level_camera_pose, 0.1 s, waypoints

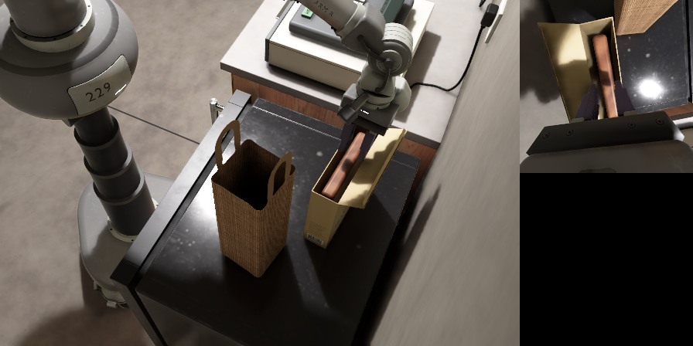R 191 822 574, -14 97 -21, -86 -1 51, 31. Camera 1934, 1 85 53, 100 -1 0
R548706394486597479414499551031

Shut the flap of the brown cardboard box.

R549695396487597479414500551031
